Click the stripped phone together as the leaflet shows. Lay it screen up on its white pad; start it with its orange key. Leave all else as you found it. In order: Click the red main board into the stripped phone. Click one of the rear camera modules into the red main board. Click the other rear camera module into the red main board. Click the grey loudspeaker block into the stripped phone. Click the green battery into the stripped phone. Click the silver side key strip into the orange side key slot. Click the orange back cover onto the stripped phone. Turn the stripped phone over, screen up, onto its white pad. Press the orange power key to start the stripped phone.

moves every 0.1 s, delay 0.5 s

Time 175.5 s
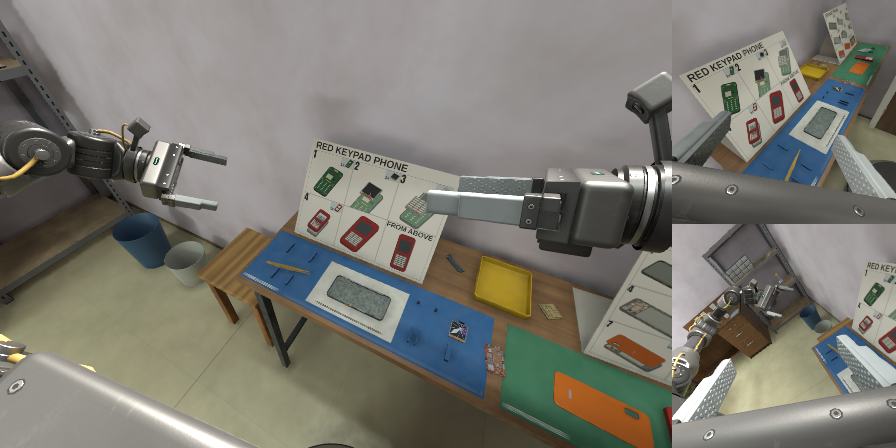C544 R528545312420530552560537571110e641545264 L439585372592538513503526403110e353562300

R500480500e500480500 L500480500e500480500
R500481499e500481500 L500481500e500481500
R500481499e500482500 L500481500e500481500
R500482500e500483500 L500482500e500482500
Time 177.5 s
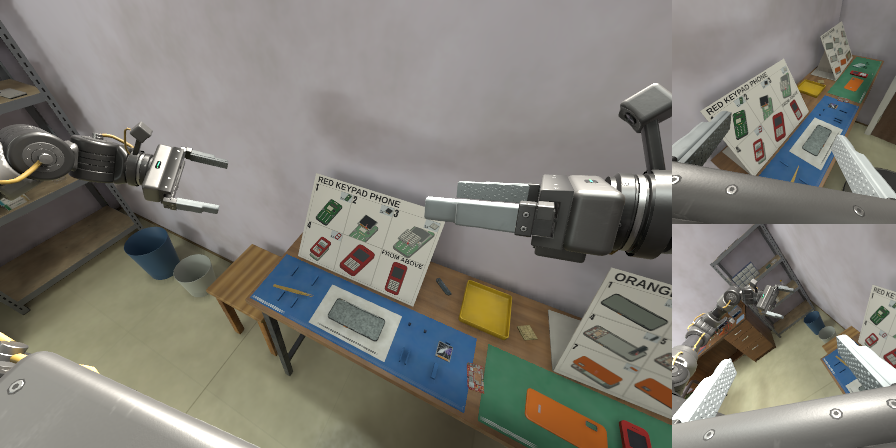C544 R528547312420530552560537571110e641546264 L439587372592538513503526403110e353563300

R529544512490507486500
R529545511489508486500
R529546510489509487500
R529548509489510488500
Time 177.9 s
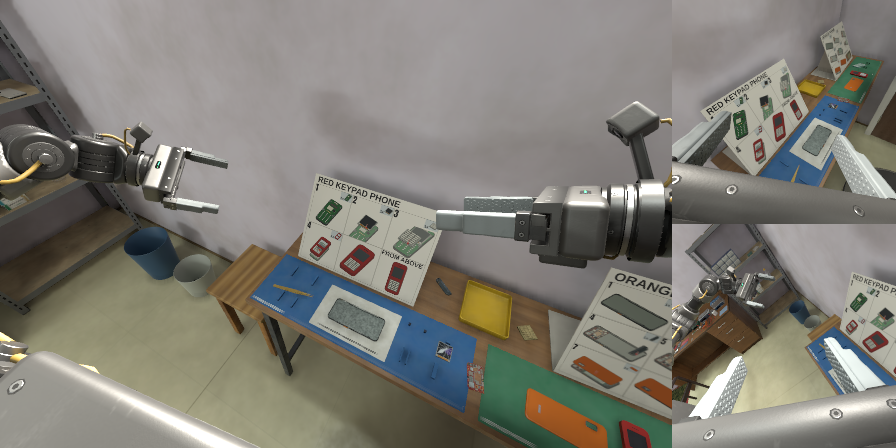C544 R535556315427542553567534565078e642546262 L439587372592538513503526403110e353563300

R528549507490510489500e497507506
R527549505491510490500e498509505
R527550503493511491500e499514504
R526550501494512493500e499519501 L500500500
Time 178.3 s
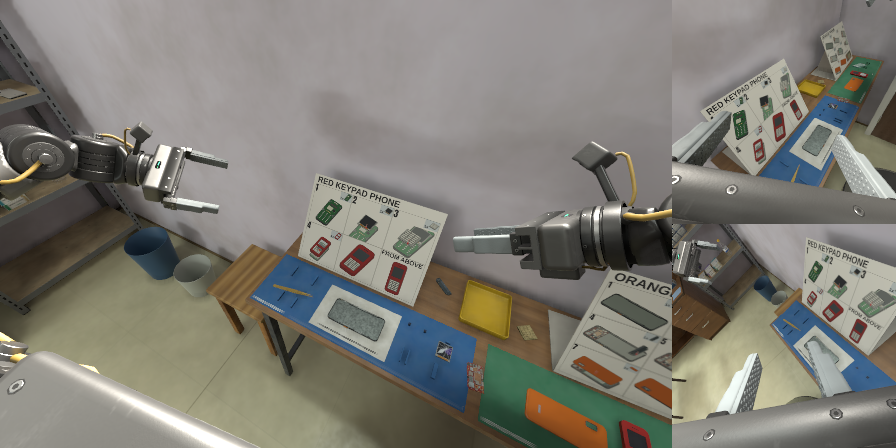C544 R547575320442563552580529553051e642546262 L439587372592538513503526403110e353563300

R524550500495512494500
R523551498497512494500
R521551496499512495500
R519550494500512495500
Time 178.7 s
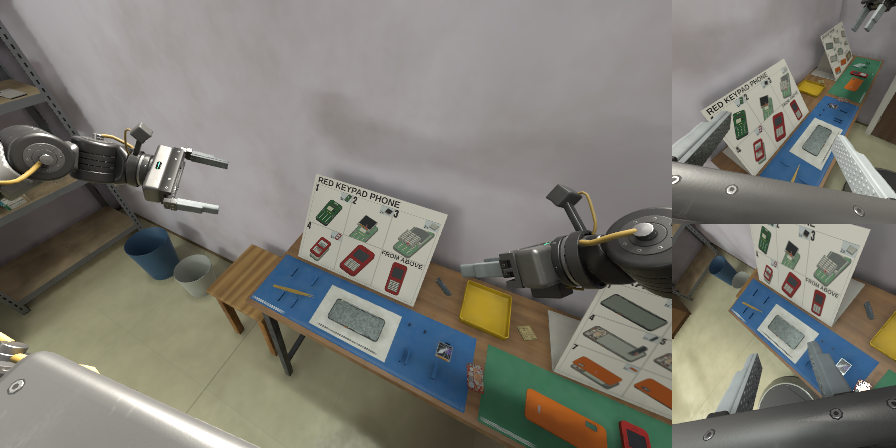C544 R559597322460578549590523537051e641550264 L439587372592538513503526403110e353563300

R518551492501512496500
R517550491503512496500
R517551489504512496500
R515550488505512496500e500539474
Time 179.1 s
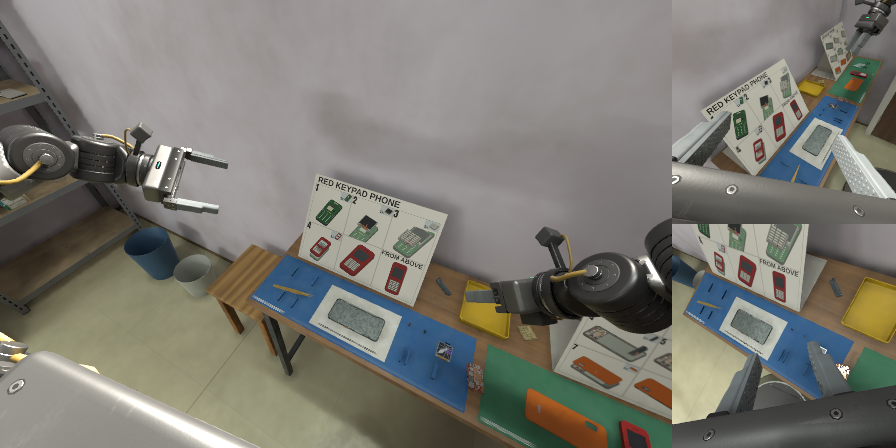C544 R569619322476584549597517519051e641560264 L439587372592538513503526403110e353563300

R514548488506511496500e500539467
R513545488506510496500e500542457
R510539489506509497500e497543451
R509531491505508497500e495539451
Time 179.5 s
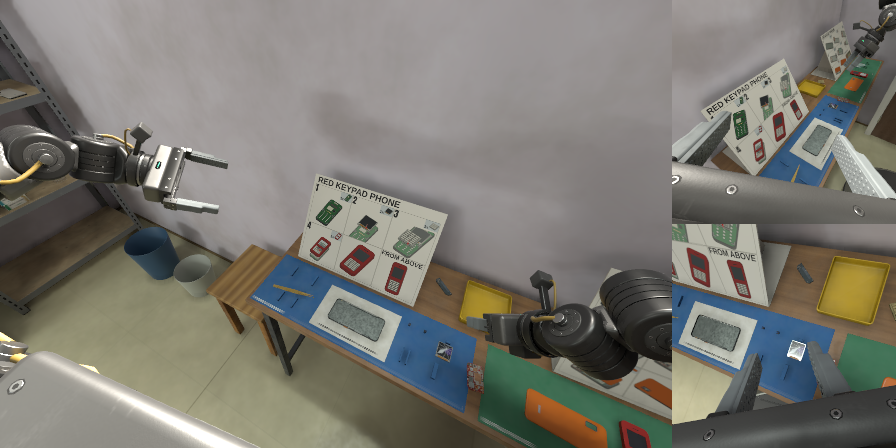C544 R576640319490584554599511502051e641575259 L439587372592538513503526403110e353563300

R508527492505507497500e489537455
R508527493506506497500e485535461
R509528492506506497500e480535469
R510527492506507496500e478531479
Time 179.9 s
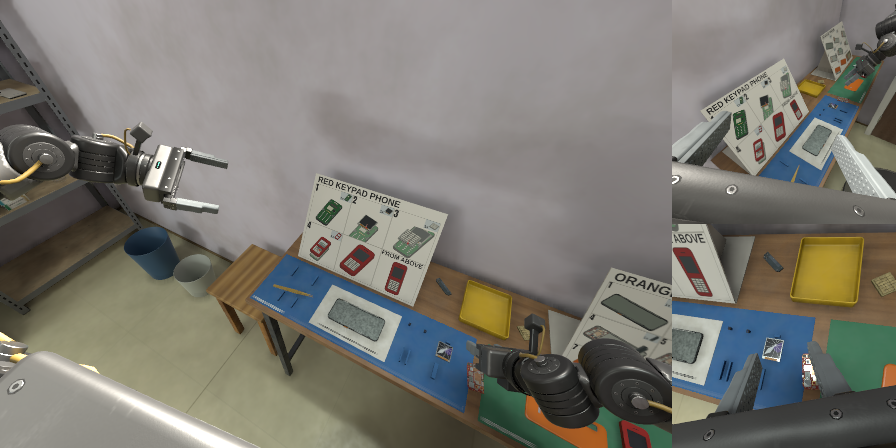C544 R582661314504580560599505487051e640592246 L439587372592538513503526403110e353563300

R509521494505506497500
R506514497504504498500
R503507500
hold
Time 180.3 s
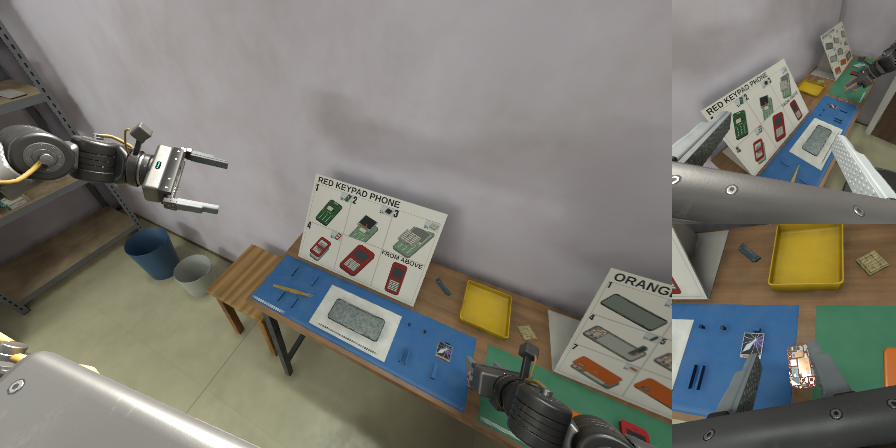C544 R584674310513576564597502478051e635608229 L439587372592538513503526403110e353563300

R501499501501500499500
R500499501
hold
R500500501
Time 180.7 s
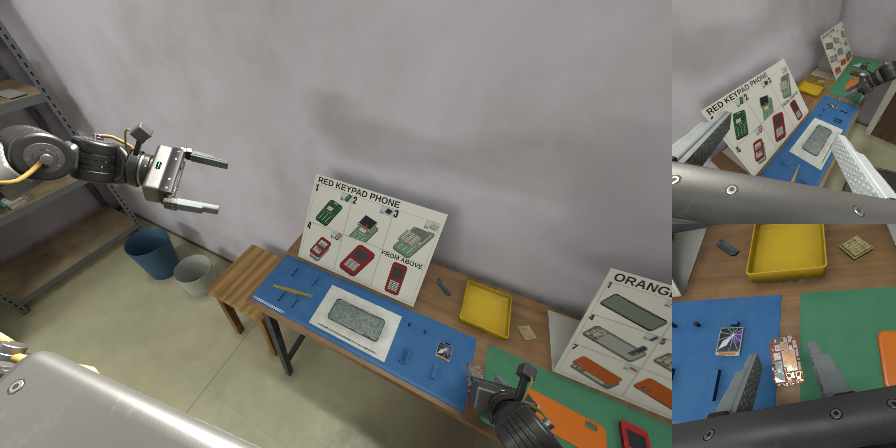C544 R587682307520572566596500471051e629617223 L439587372592538513503526403110e353563300

R500503503
R500508505
R499513507
R499515507500501501500
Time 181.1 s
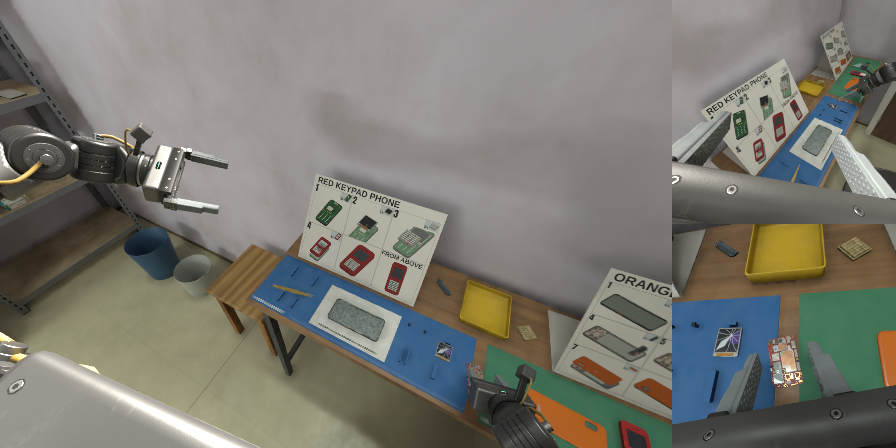C544 R588682307521571567596500471051e628618223 L439587372592538513503526403110e353563300

R499514505
R499511502
R500508500
R500505500
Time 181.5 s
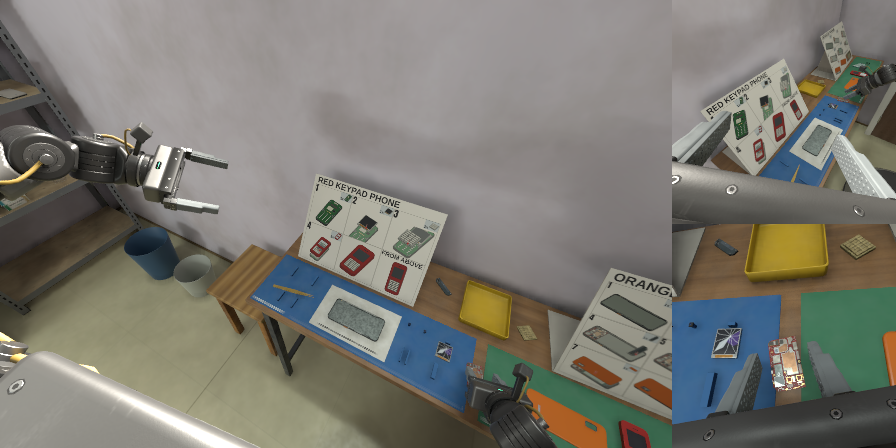C544 R587685309521571567596500471051e627619223 L439587372592538513503526403110e353563300

hold
hold
hold
hold
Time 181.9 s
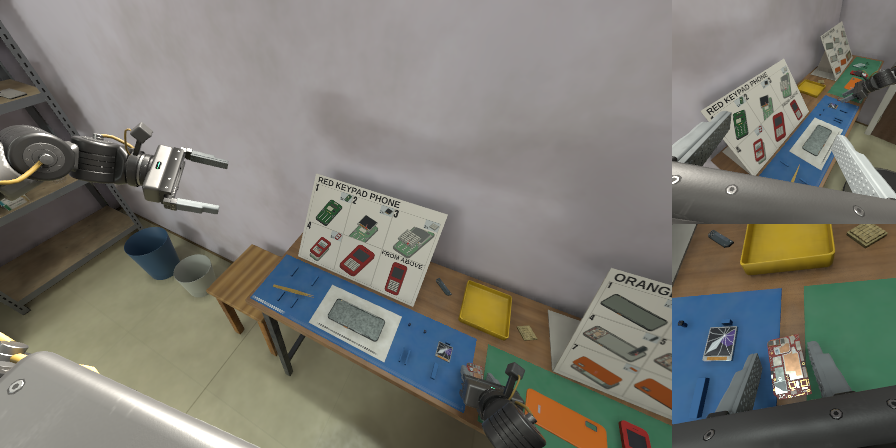C544 R587690310521571567595501470051e625621225 L439587372592538513503526403110e353563300

R500502500500500500497
hold
hold
R500502500500499501497
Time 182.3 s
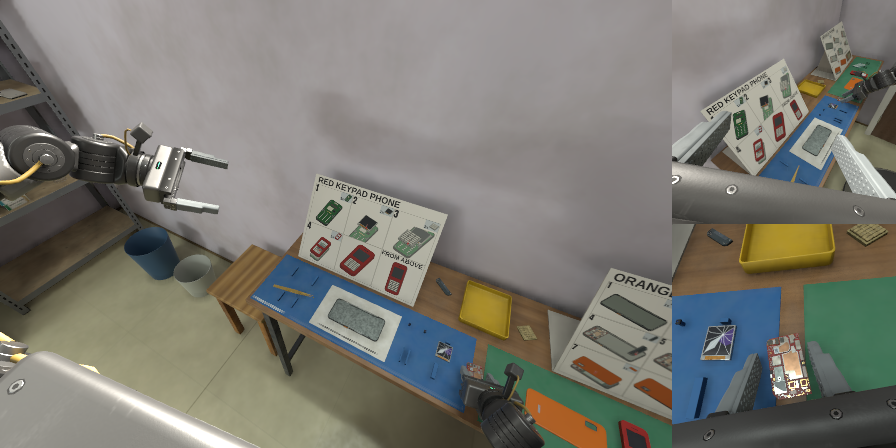C544 R587691311521571567595500470051e624621225 L439587372592538513503526403110e353563300

hold
R500502500500500500497
hold
R499502500499500501497
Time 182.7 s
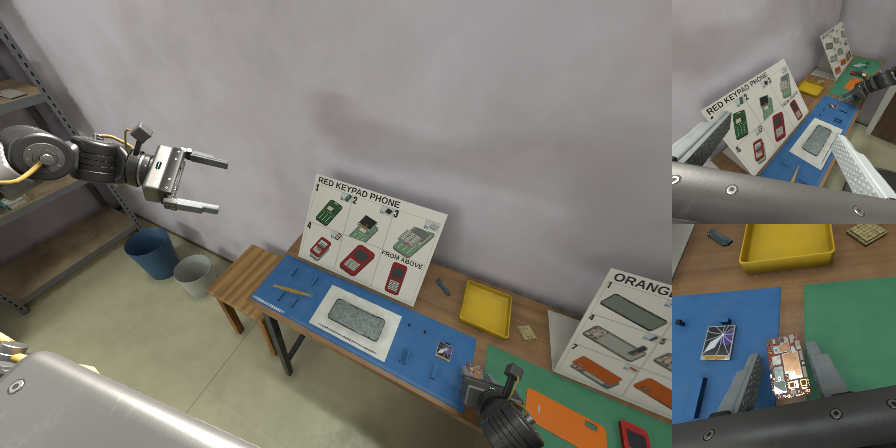C544 R587691311521571567595500470049e624621225 L439587372592538513503526403110e353563300

hold
R499502500500499500497
hold
R498502501500500501497
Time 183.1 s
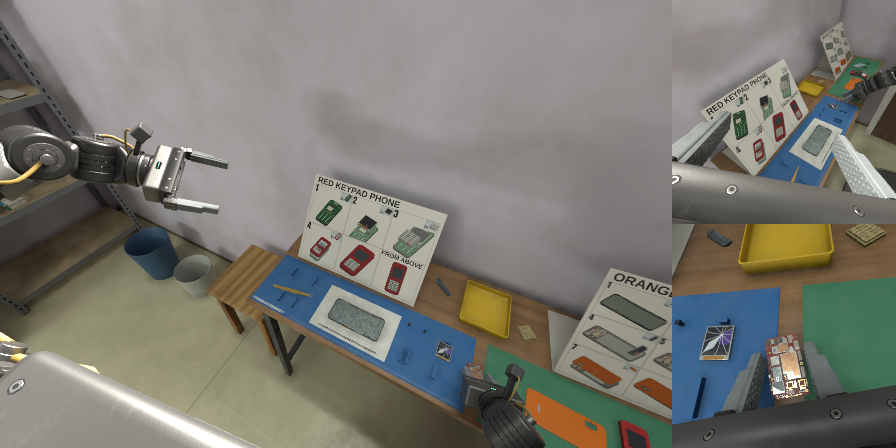C544 R588690311521571567595500470043e624621225 L439587372592538513503526403110e353563300

hold
R498502500499500500497
hold
R498502500500499501500
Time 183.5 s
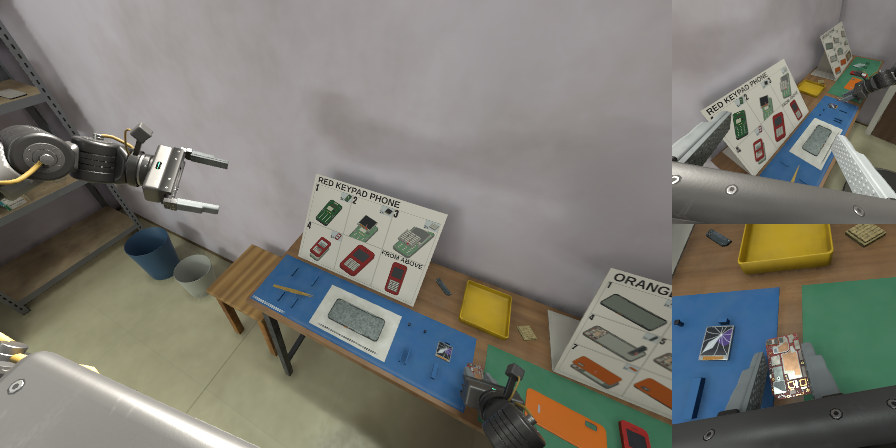C544 R588690311521571567595500470039e624621225 L439587372592538513503526403110e353563300

R499502500500499501497
hold
R499502500
hold
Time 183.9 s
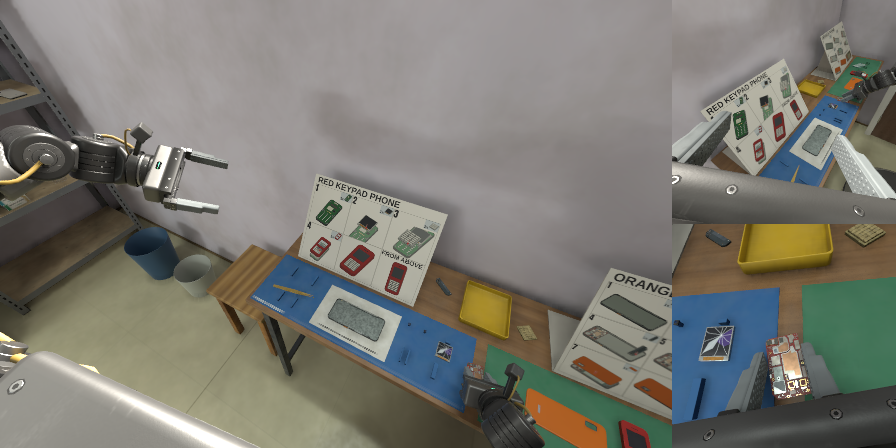C544 R588690311522571567595500469038e624621225 L439587372592538513503526403110e353563300

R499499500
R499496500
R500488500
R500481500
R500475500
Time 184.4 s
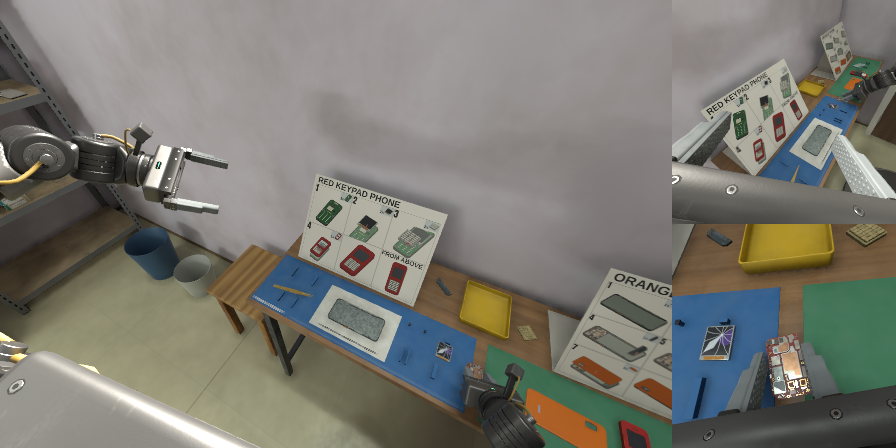C544 R588690311521571567595500470038e624621225 L439587372592538513503526403110e353563300

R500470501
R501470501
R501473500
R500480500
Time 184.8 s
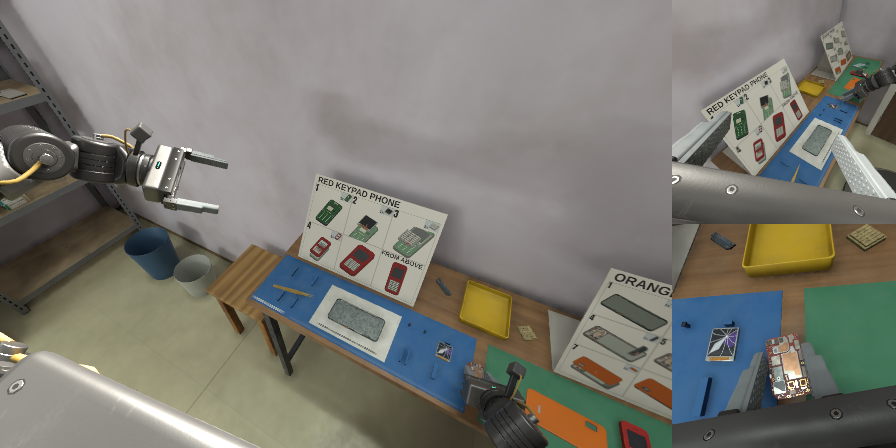C544 R587687310521571567595500470038e625620225 L439587372592538513503526403110e353563300

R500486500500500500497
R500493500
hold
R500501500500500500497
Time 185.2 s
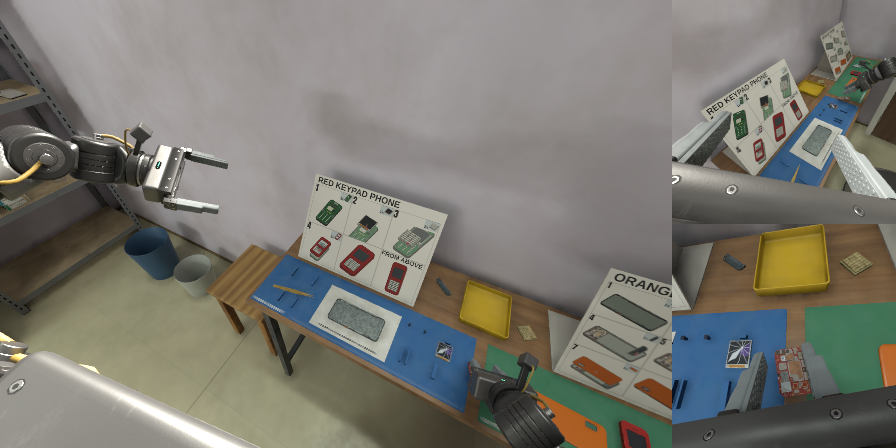C544 R587675310521571567595501470035e629617225 L439587372592538513503526403110e353563300

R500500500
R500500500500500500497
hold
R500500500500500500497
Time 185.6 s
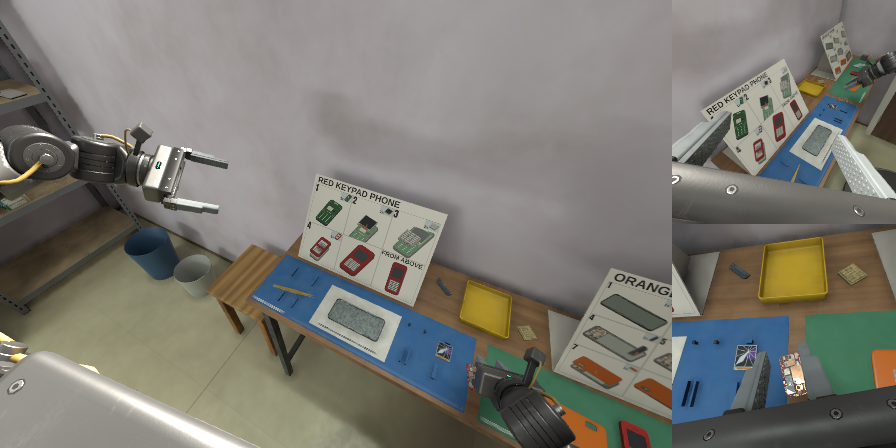C544 R587670310521572567595500470032e631615225 L439587372592538513503526403110e353563300

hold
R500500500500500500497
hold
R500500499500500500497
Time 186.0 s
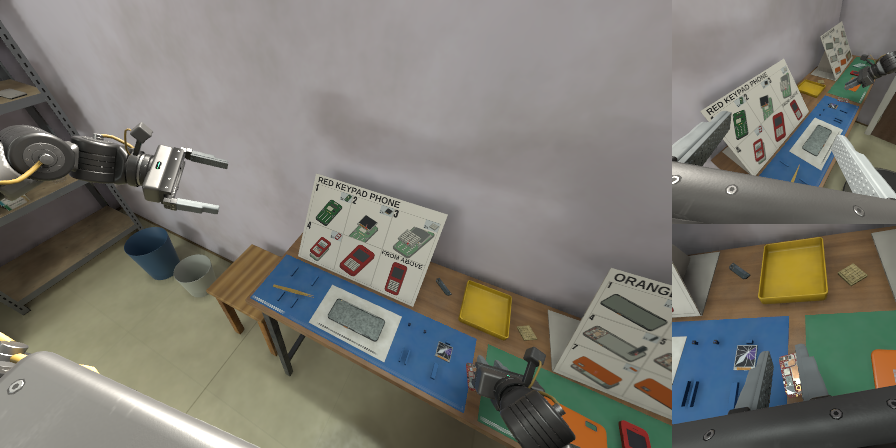C544 R587670310521572567595500470026e630615225 L439587372592538513503526403110e353563300

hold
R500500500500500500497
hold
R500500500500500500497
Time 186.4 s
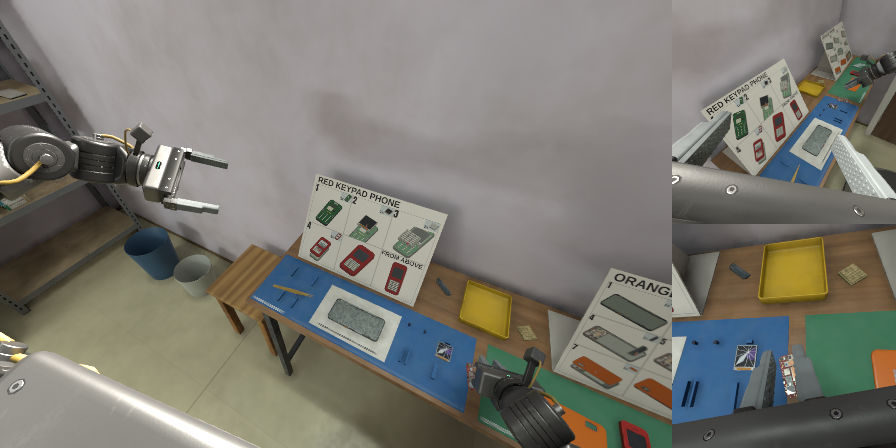C544 R587670310521572567595500470020e630615225 L439587372592538513503526403110e353563300

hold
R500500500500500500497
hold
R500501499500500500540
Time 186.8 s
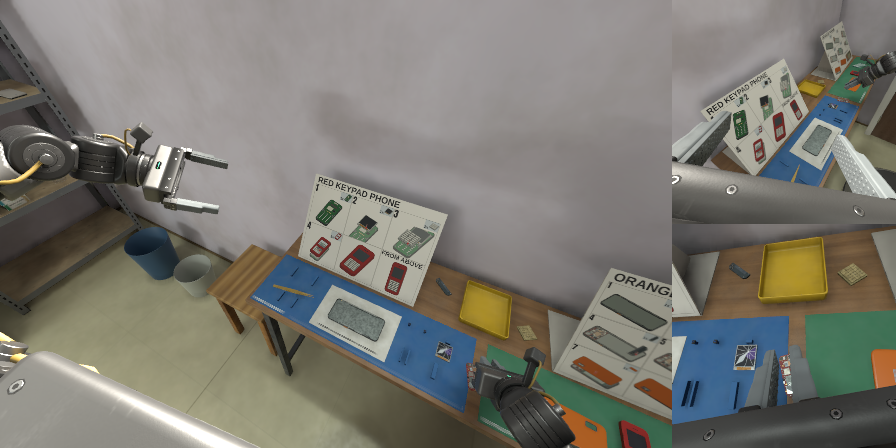C544 R587670310521572567595500470014e630615225 L439587372592538513503526403110e353563300

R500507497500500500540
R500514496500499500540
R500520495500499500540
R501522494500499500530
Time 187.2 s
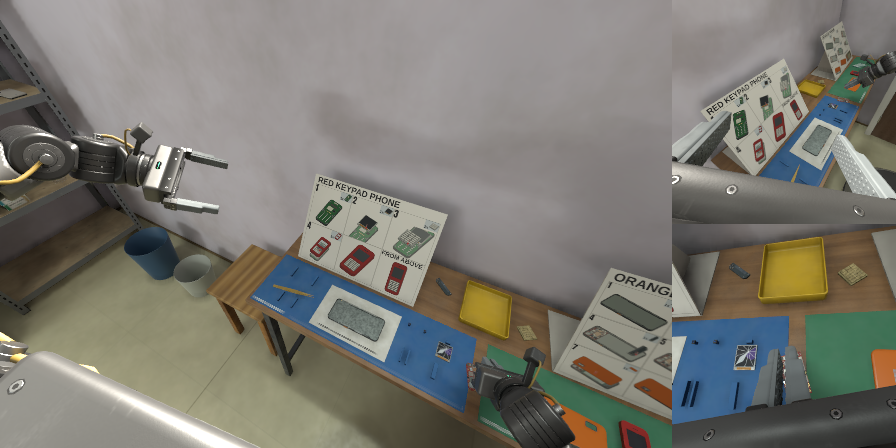C544 R587670310521572567595500470006e630615225 L439587372592538513503526403110e353563300

R500520494500499500500
R500515495
R500507497
R500502499
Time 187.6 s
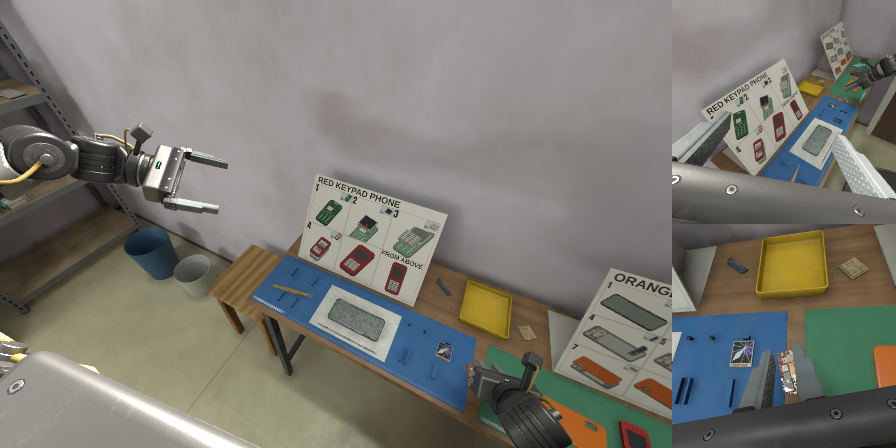C544 R587674309520572567596500471028e630616224 L439587372592538513503526403110e353563300

hold
hold
R500503502500499500500
R500507503
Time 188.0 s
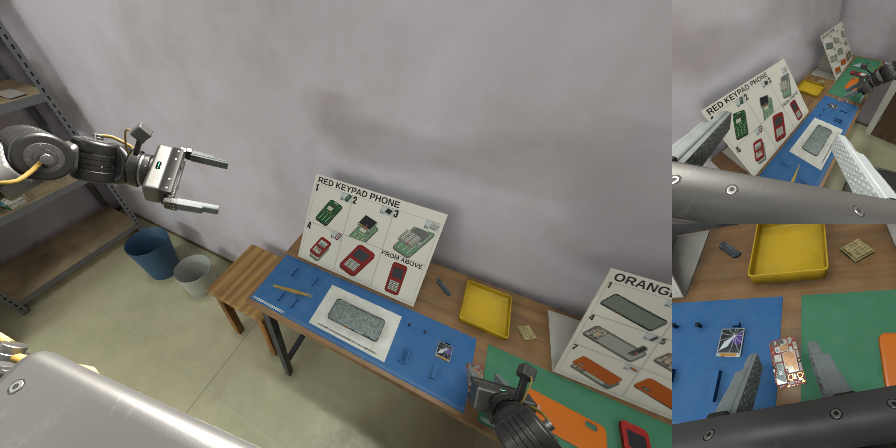C544 R587682307520572567596500472051e628618222 L439587372592538513503526403110e353563300

R500513505500498500500
R500516507500498500500
R500515506500498500500
R500511503
R500508501
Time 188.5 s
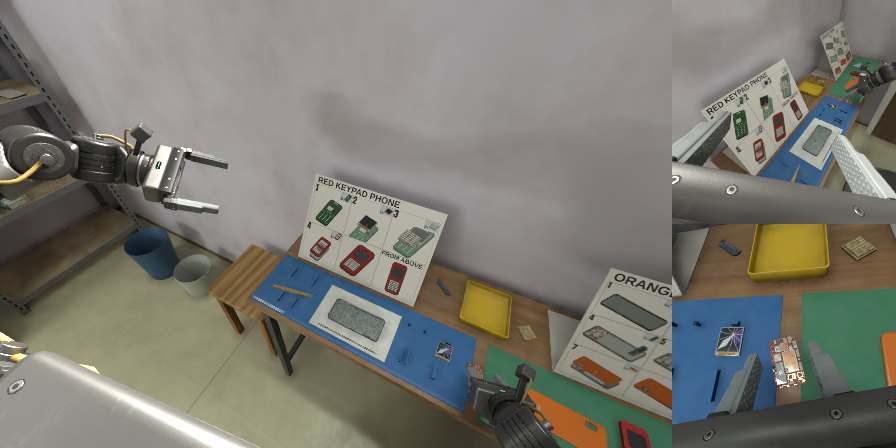C544 R587683308519572567596500473051e628618222 L439587372592538513503526403110e353563300

R500504500
R500502500
hold
R500501500500500500497
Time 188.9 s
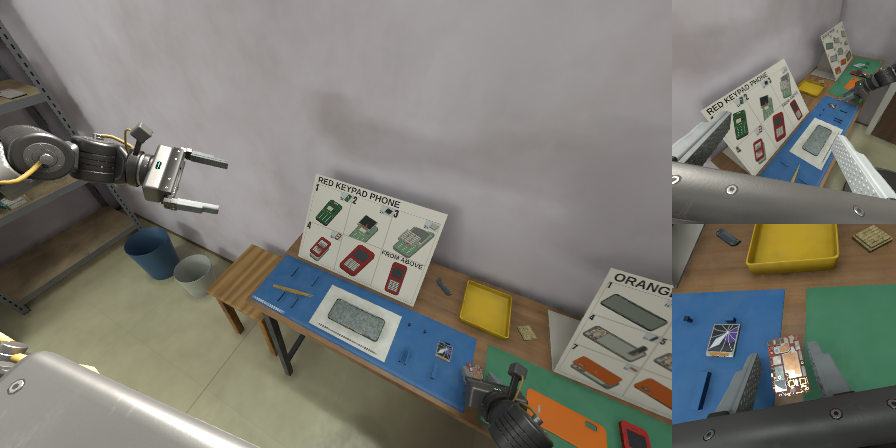C544 R587689310517571568597500475051e627619224 L439587372592538513503526403110e353563300

hold
hold
R500501500500500500497
hold
R500501500499500500497
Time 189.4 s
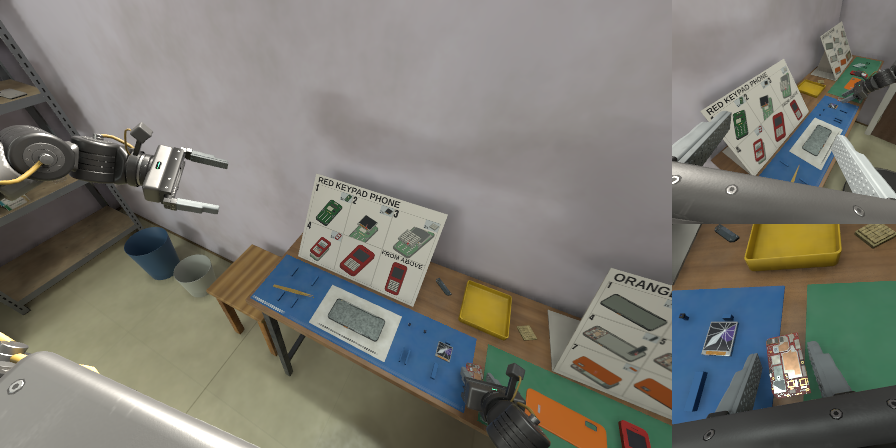C544 R587691310517571568597500475051e626620224 L439587372592538513503526403110e353563300

hold
R500501500500500500497
hold
R501501500500500500497
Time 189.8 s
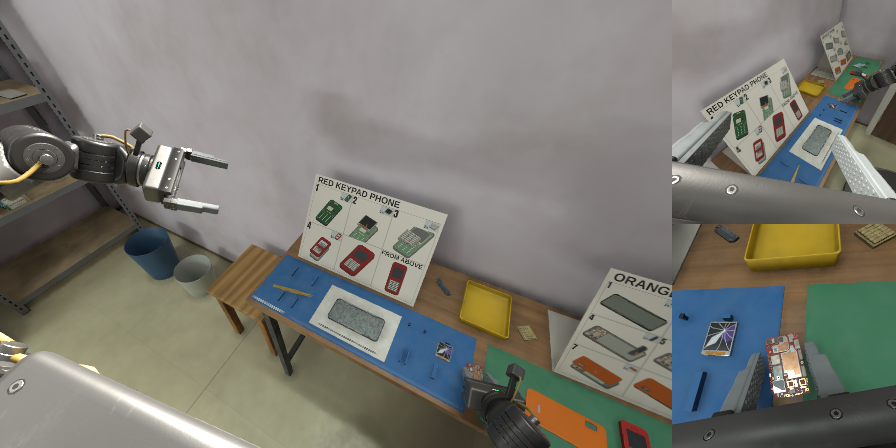C544 R587690310517571568597500475045e626620224 L439587372592538513503526403110e353563300

hold
R501501500500500500497
hold
R501501500500500500497
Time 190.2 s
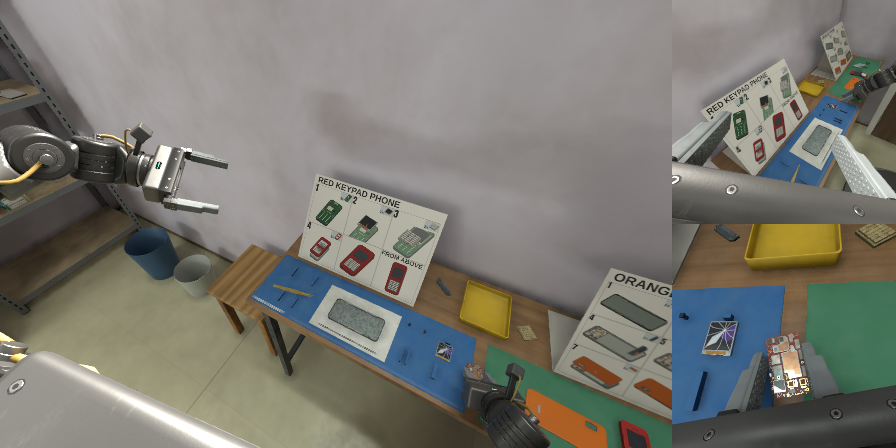C544 R587690310517571568597500475039e626620224 L439587372592538513503526403110e353563300

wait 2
R501498500
R501493500
R500485500
R500479500
R500473500
R500469501
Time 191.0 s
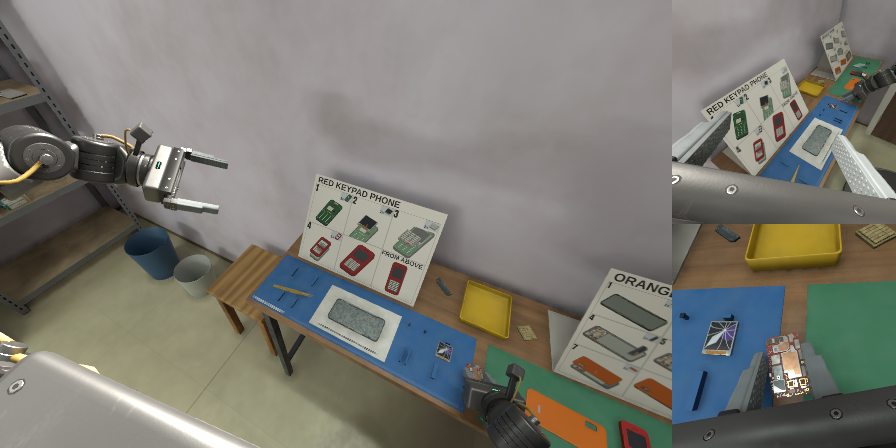C544 R587690310517571568597500475038e626620224 L439587372592538513503526403110e353563300

R500472501
R500477500
R500483500
R501489500
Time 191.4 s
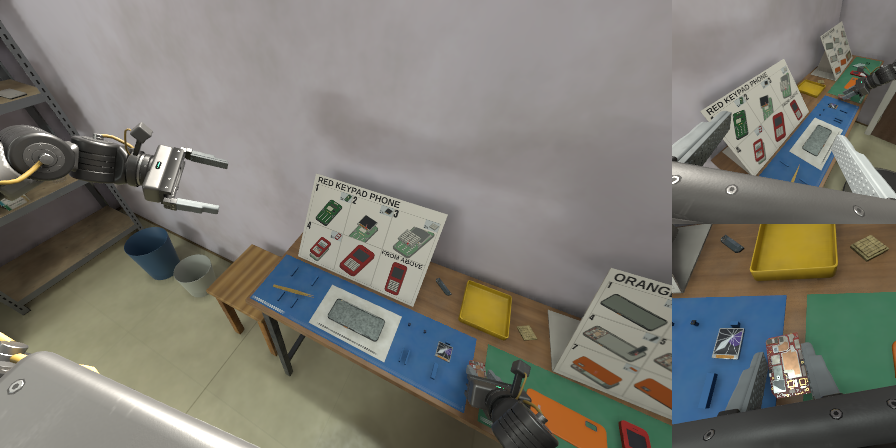C544 R587684310517571568597500475038e628618223 L439587372592538513503526403110e353563300

R500494500
R500498500
hold
hold
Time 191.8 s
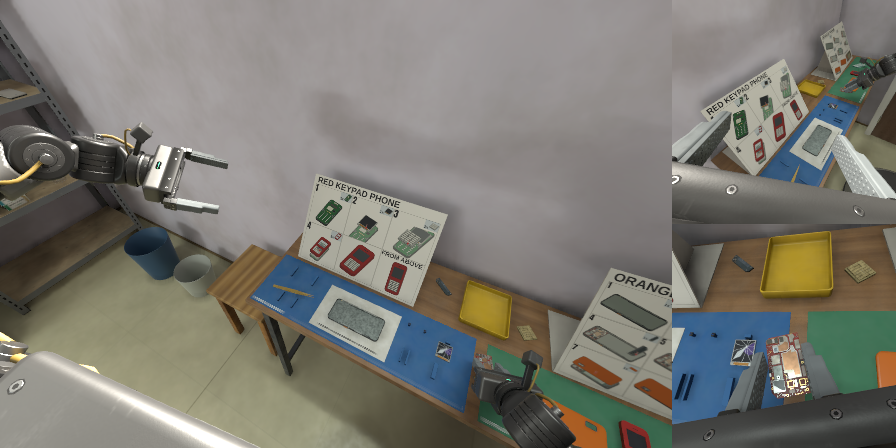C544 R587672310517571568597500475038e631614223 L439587372592538513503526403110e353563300

B500500504
B500500516
B500500534
R499500501 L498500499 B500500550
R498499501 L496500499 B500500560
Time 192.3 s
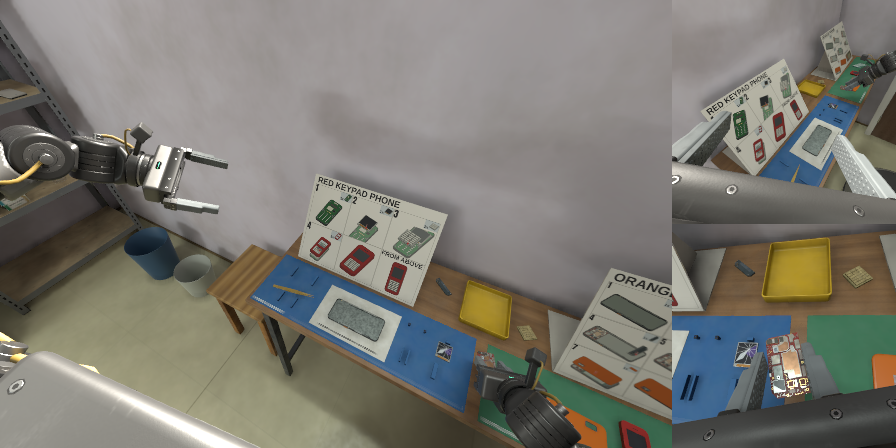C544 R587670310517571568597500475038e632613223 L439587372592538513503526403110e353563300

B500500566
B501500568
R500500500 B501500563
B500500554
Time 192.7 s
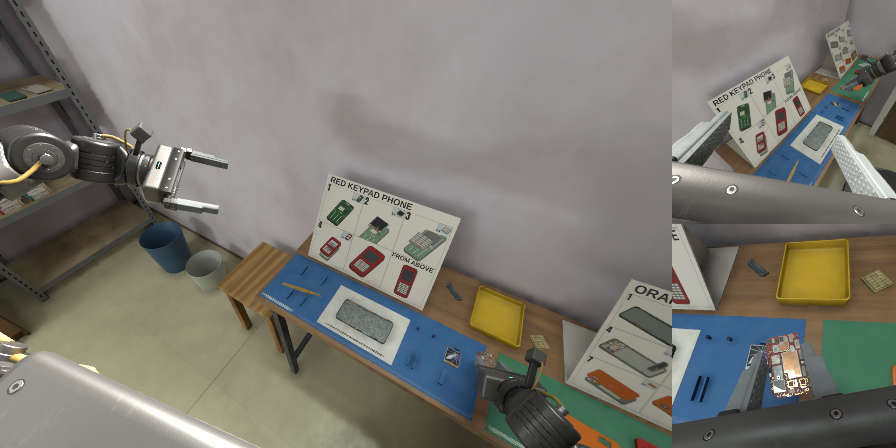C544 R587671310517571568597500476038e632613220 L439587372592538513503526403110e354563303

B500500540
R501500499 B500500523
L502500500
R502501498 L504500501
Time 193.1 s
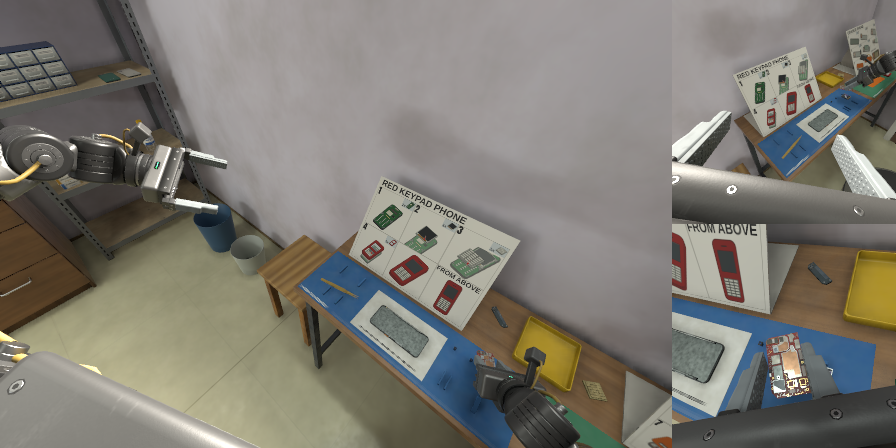C544 R587670311517571568597500475038e633613220 L438587372592538513503526403110e355562303

R502501499
hold
hold
hold
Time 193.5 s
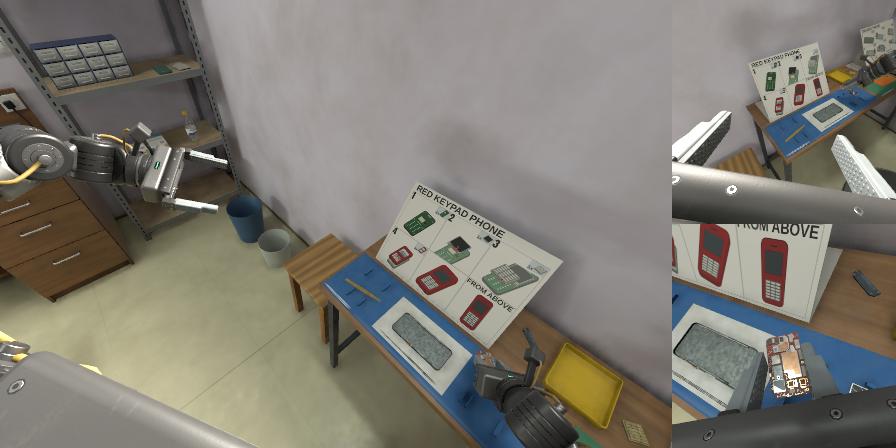C544 R587670311517571568597500475038e633613223 L438587372592538513503526403110e353562300

hold
hold
R500500505500502500500
R498499512500504500500
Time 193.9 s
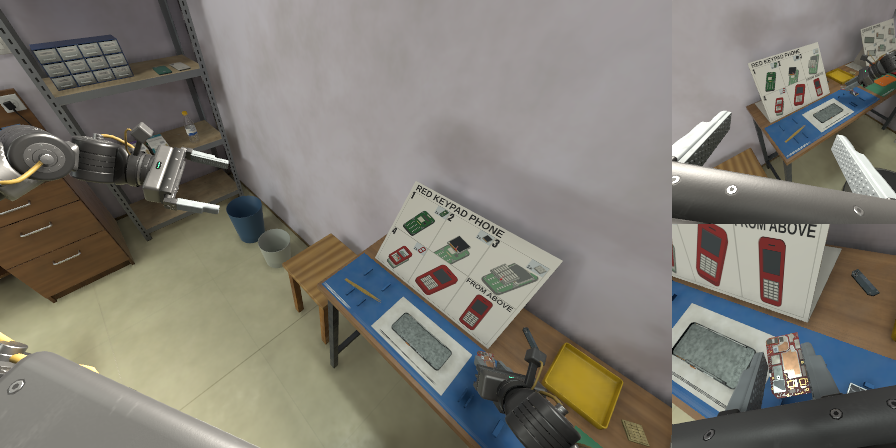C544 R587671310517571568597500475038e632613223 L439587372592538513503526403110e353563300

R494499522500507500500
R491499530500509500500
R487500537500512500500
R481502540500515500500
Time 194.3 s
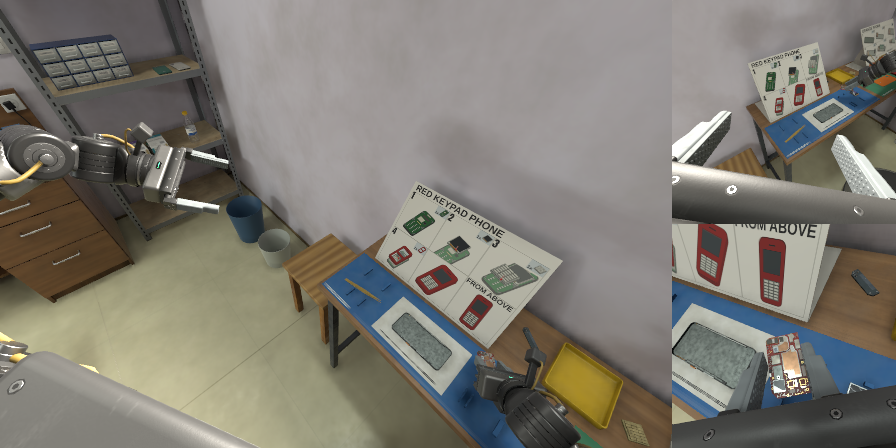C544 R587671310517571568597500475038e632613223 L439587372592538513503526403110e353563300

R472505537500516500500
R466507531500516499500
R461509523500516499500
R458511515500515500500
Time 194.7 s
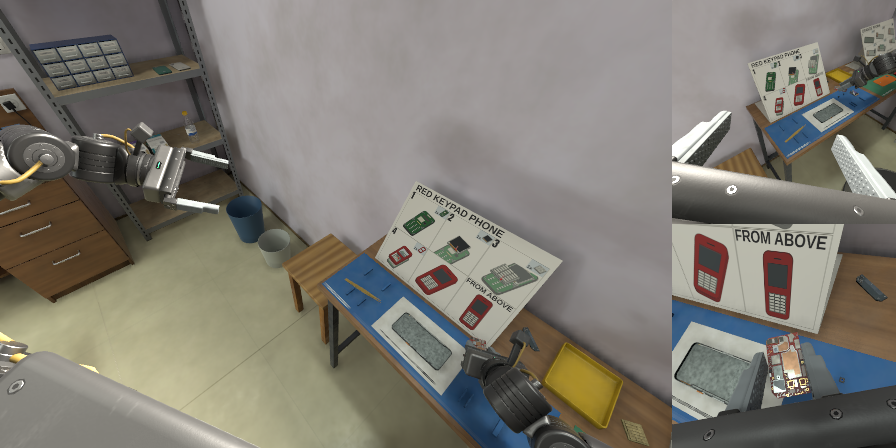C544 R585670321525571566593500465038e627618231 L439587372592538513503526403110e353563300

R454513508500513500500
R454514504500512500500
R459513502500510500497
R465512500499508500500
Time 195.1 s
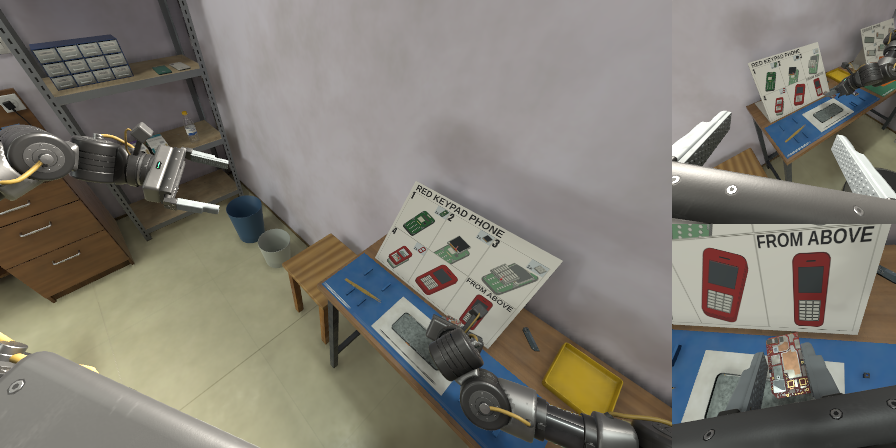C544 R573673335539571558583500444038e611620257 L439587372592538513503526403110e353563300

R475508499500505500500
R484505498500503501500
R493502499500502501500
hold
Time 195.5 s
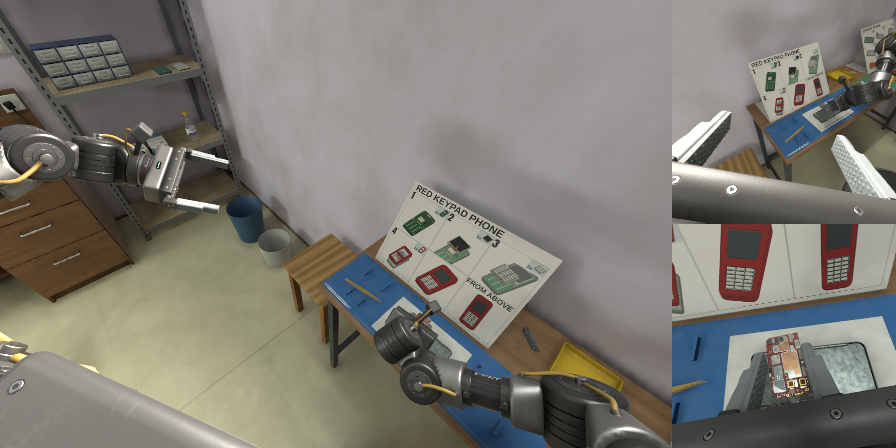C544 R554679339550571550571500429038e588621274 L439587372592538513503526403110e353563300

hold
hold
R502502503
R505505506
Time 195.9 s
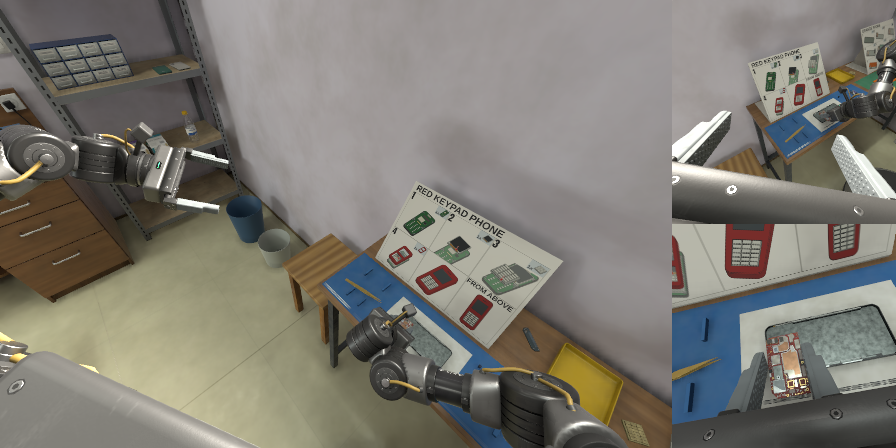C544 R544682339553571546565500424038e574623276 L439587372592538513503526403110e353563300

R509509510
R511511512500499501500
R510510510
R506509506
R503506503500500500500
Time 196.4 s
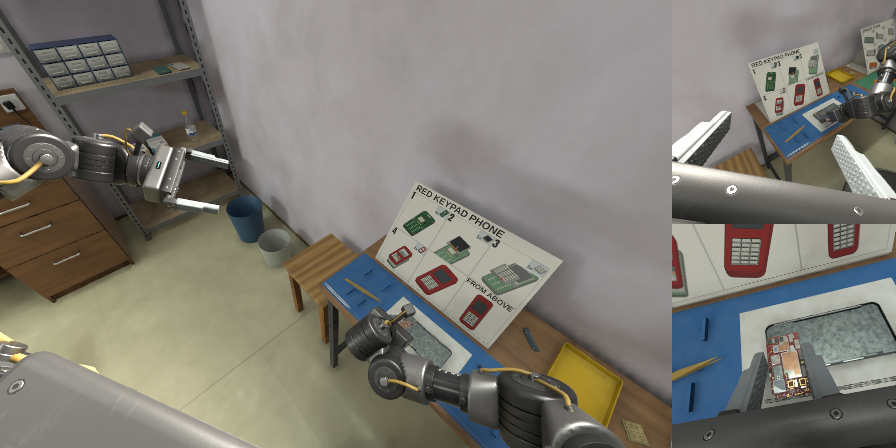C544 R544682340553571546565500424038e573624275 L439587372592538513503526403110e353563300

R501503500e494503497
R500501500e496502499
R500501500500500500510
R501500500500500500507
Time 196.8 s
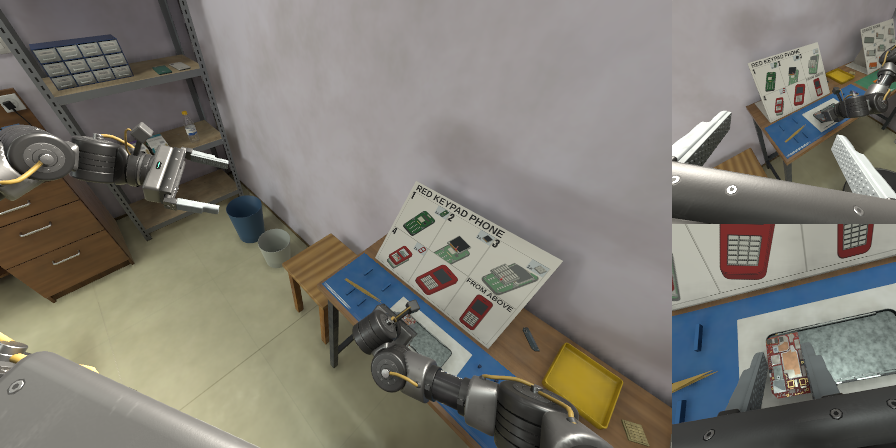C544 R548686344553572545565500424038e572627272 L439587372592538513503526403110e353563300

hold
hold
hold
hold
